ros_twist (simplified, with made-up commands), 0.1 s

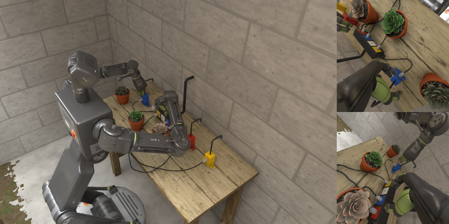R 469 4 176, 21 2 -98, 0 100 2, 49, tips 15 15 124, 24 79 125, 6 80 125, -10 41 66, -22 39 60. L 473 296 165, 26 63 -73, -10 77 63, 49, tips 15 -15 124, 24 -79 125, 6 -79 125, -10 -40 66, -22 -39 59. Base. Camera -263 -1043 1276, 45 61 -65, 81 -59 1

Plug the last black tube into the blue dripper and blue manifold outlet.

right_twist: {linear: {x: -0.063, y: -0.052, z: 0.069}, angular: {x: 0.08, y: -0.18, z: -0.63}}
right_gripper: {position: 0.055}
right_thumb: {thumb_x: 0.000, thumb_y: 0.000, thumb_z: 0.000}
right_index: {index_x: 0.000, index_y: 0.000, index_z: 0.000}
right_middle: {middle_x: 0.000, middle_y: 0.000, middle_z: 0.000}
right_ring: {ring_x: 0.000, ring_y: 0.000, ring_z: 0.000}
right_little: {little_x: 0.000, little_y: 0.000, little_z: 0.000}
left_twist: {linear: {x: -0.062, y: 0.082, z: 0.091}, angular: {x: -0.29, y: -0.50, z: 0.43}}
left_gripper: {position: 0.055}
left_thumb: {thumb_x: 0.000, thumb_y: 0.000, thumb_z: 0.000}
left_index: {index_x: 0.000, index_y: 0.000, index_z: 0.000}
left_middle: {middle_x: 0.000, middle_y: 0.000, middle_z: 0.000}
left_ring: {ring_x: 0.000, ring_y: 0.000, ring_z: 0.000}
left_little: {little_x: 0.000, little_y: 0.000, little_z: 0.000}
cmd_vel: {linear: {x: 0.000, y: 0.000}, angular: {z: 0.00}}
